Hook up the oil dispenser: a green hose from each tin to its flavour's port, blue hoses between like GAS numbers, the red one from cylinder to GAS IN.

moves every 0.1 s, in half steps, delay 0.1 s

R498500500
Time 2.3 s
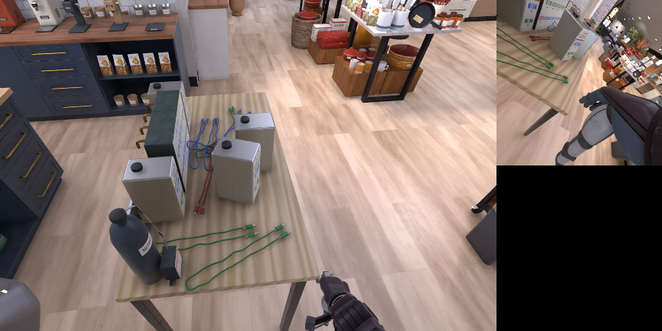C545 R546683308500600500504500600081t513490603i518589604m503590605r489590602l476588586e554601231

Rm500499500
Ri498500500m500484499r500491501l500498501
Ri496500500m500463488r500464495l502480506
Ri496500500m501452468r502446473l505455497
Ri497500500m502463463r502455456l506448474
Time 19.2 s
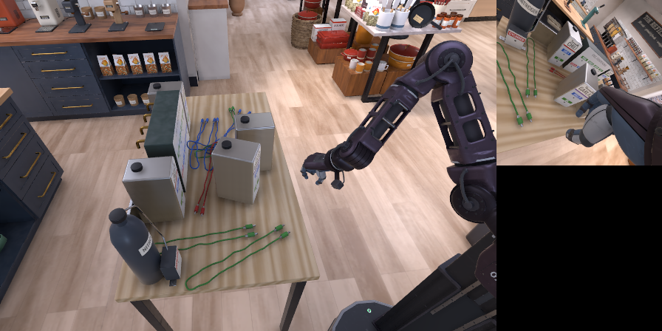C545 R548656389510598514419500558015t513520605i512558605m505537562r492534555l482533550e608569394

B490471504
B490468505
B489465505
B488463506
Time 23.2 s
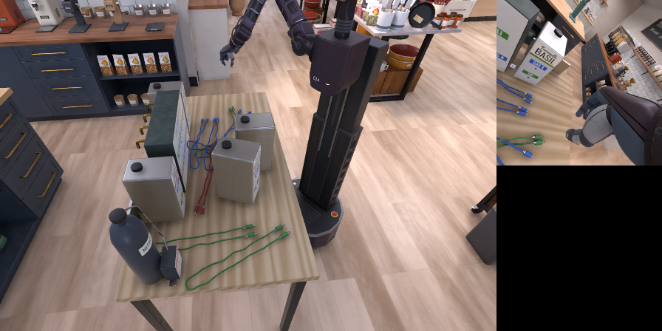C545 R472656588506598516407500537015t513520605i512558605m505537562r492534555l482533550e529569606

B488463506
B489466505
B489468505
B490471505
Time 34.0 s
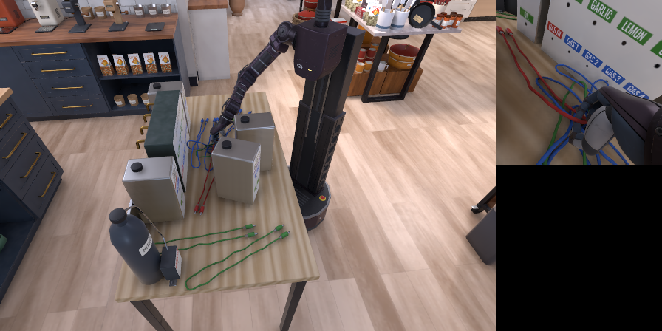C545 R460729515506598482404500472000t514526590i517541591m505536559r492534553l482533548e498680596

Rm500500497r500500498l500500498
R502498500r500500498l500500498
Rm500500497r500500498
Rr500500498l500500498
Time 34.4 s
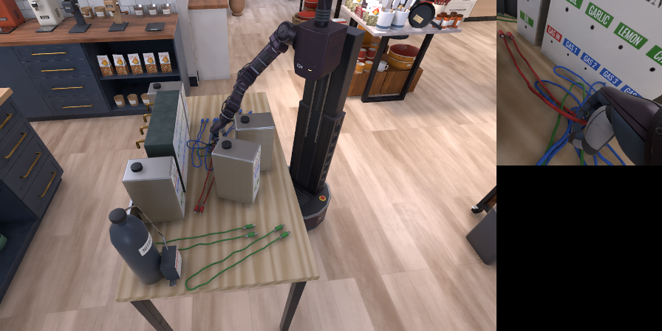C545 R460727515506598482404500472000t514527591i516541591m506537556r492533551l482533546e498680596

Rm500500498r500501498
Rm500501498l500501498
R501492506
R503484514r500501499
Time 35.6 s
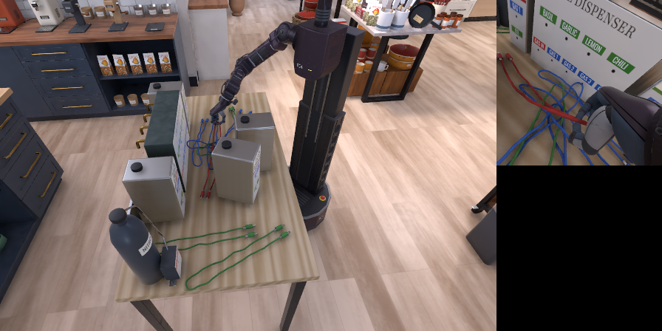C545 R460710532508597477404501473000t514527591i516541591m506538553r491536547l482535542e494672615

R504432552495500495500
R503432546495502495500
R504428544495500495500
R504426542493500493500
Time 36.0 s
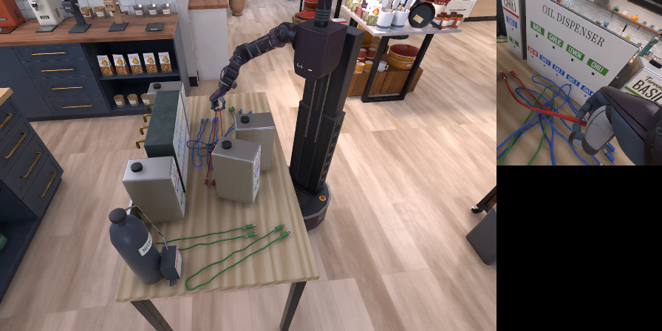C545 R461697543511596473404504473000t514527591i516541591m506538553r491536547l482535542e491660628

R504426540493500493500
R504426540495502495500
R504426540495502495500
R504424540495500495500
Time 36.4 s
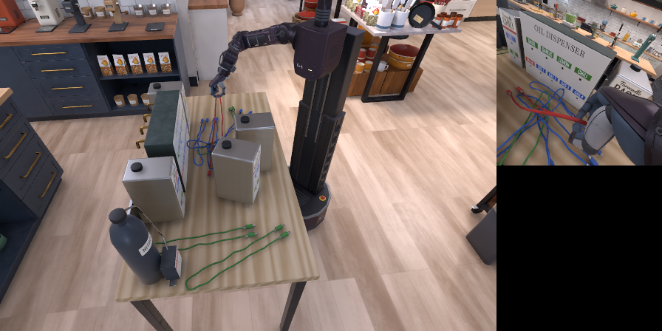C545 R461682551515594469404506474000t514527591i516541591m506538553r491536547l482535542e490645638

R505424536495500493500
R506422531497504493500e521292514
R507424525498512488500e531348502
R504422522499522484500e535400501
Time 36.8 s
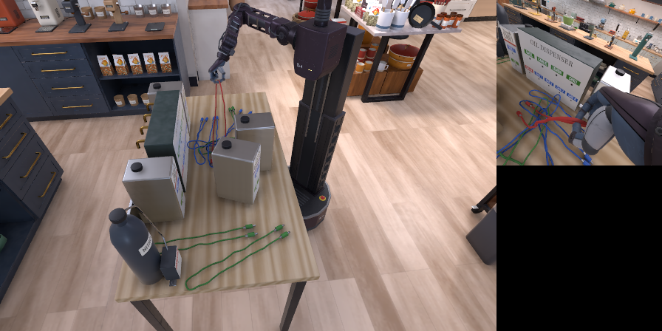C545 R462667559518592465404509475000t514527591i516541591m506538553r491536547l482535542e492610645

R503426514502532477500e523428494
R502430508503542471500e513444485
R504434501504550467500
R506438497503554463500
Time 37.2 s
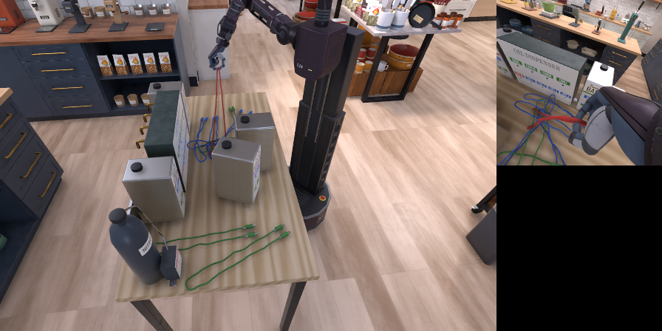C545 R463652563524589461403524496000t514527591i516541591m506538553r491536547l482535542e497593643

R506440497499558462500
R506442499495558462500
R506442501493558463500
R506442501491558463500
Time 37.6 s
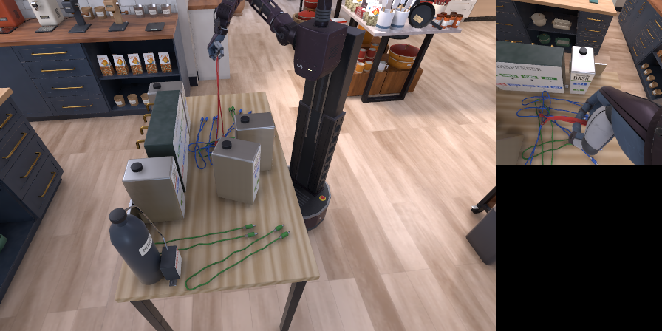C545 R463639562528582450418548532000t514527591i516541591m506538553r491536547l482535542e499583638

R506444501487558464500
R508444500483556467500e524472497
R508450500482552471500e530468498
R508456500485546476500e527476501
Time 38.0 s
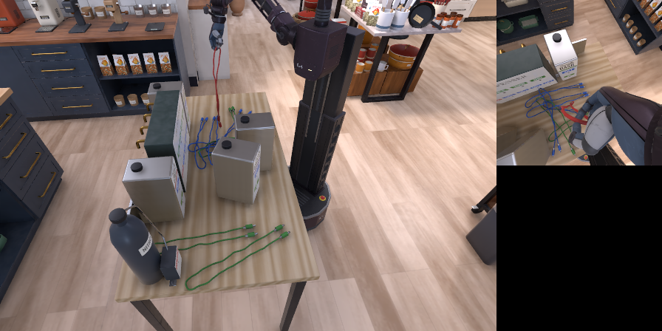C545 R464627562523570432452569554000t514527591i516541592m506538553r491536547l482535542e503577636

R506468499489532484500e517490505
R504480499492520489500
R502490500495510495500
hold
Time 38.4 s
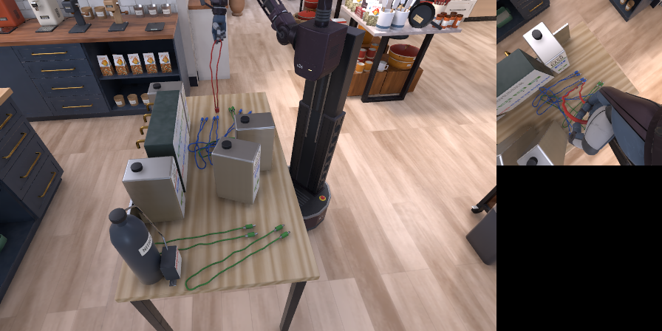C545 R465620562513561422475579557000t514527591i516541591m506538553r491536547l482535542e507573636

hold
hold
hold
R502500498
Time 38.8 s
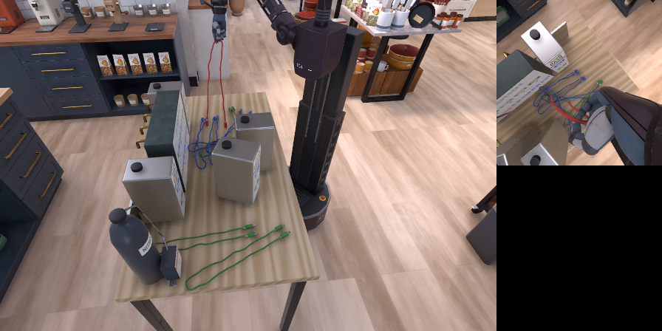C545 R465620562512560421477579556000t514527591i516541591m506538553r491536547l482535542e507573637

R501500496
hold
R504500497
hold
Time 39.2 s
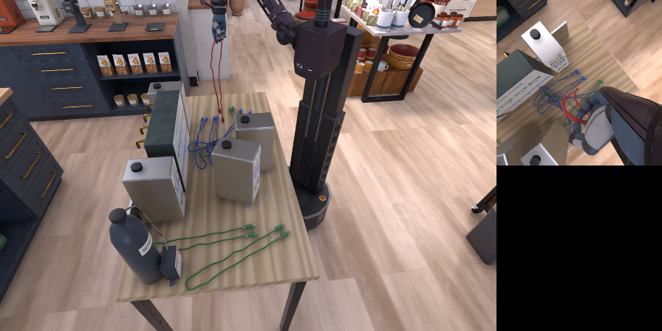C545 R465620562513560421477579556000t514527591i516541591m506538553r491536547l482535542e507573636

hold
hold
hold
hold
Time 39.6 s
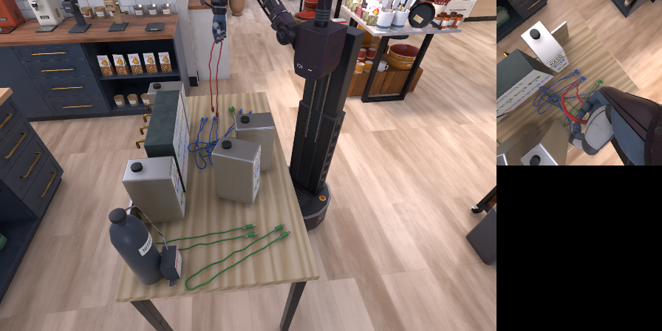C545 R465620562512560421477579556000t514527591i516541591m506538553r491536547l482535542e507573636

hold
hold
hold
hold
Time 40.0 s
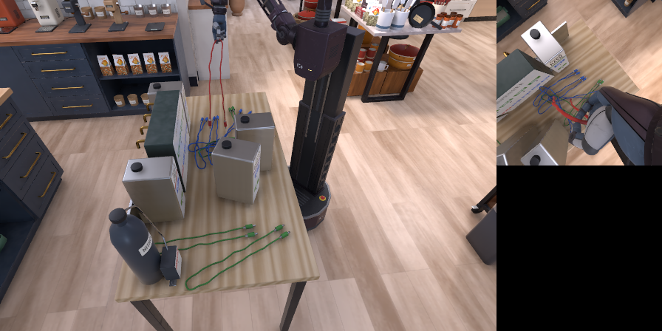C545 R465620562513560421477579556000t514527591i516541591m506538553r491536547l482535542e507573636

hold
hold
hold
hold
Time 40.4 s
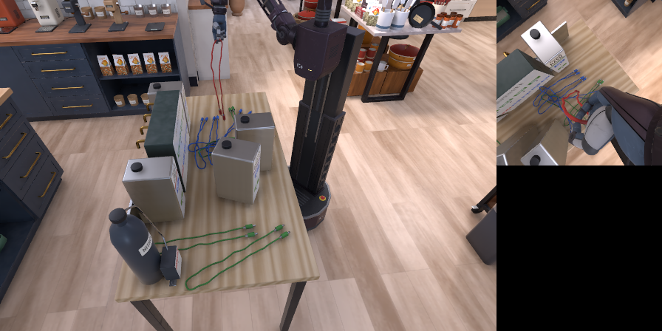C545 R465620562513560421477579556000t514527591i516541591m506538553r491536547l482535542e507573636

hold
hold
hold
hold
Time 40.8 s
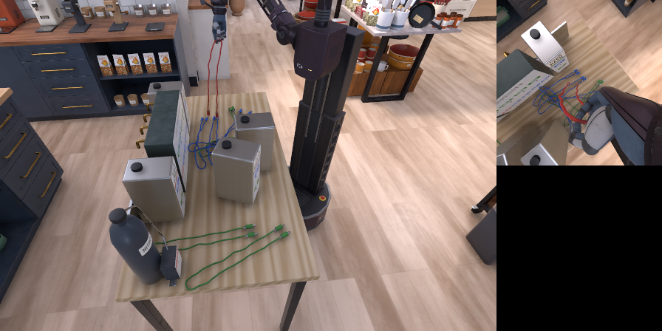C545 R465620562513560421477579556000t514527591i516541591m506538553r491536547l482535542e507573636

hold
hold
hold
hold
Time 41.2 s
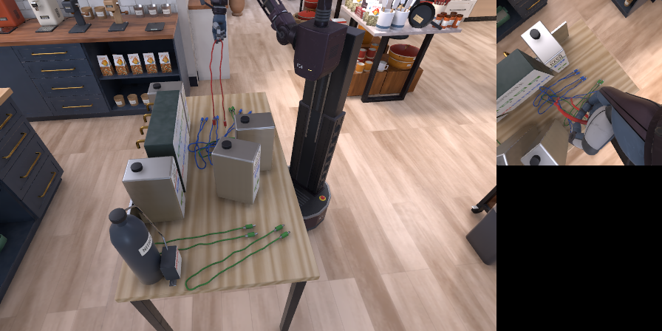C545 R465620562513560421477579556000t514527591i516541591m506538553r491536547l482535542e507573636

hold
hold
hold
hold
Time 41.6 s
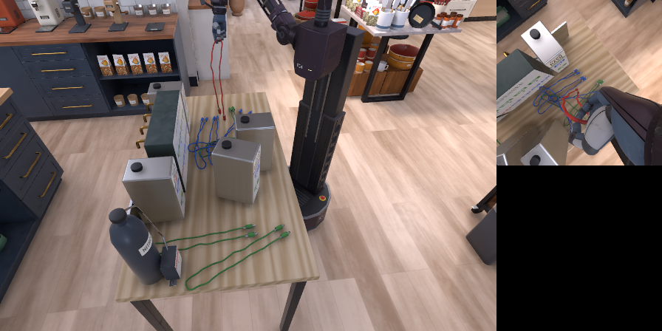C545 R465620562513560421477579556000t514527591i516541591m506538553r491536547l482535542e507573636

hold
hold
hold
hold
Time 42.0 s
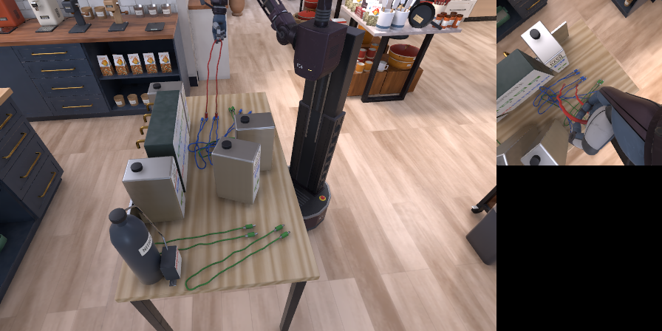C545 R465620562513560421477579556000t514527591i516541591m506538553r491536547l482535542e507573636

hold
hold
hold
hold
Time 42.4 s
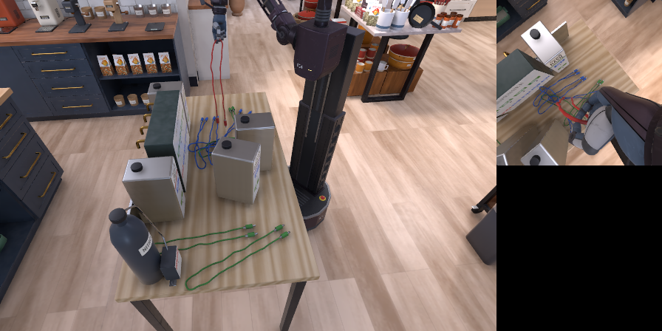C545 R465620562513560421477579556000t514527591i516541591m506538553r491536547l482535542e507573636

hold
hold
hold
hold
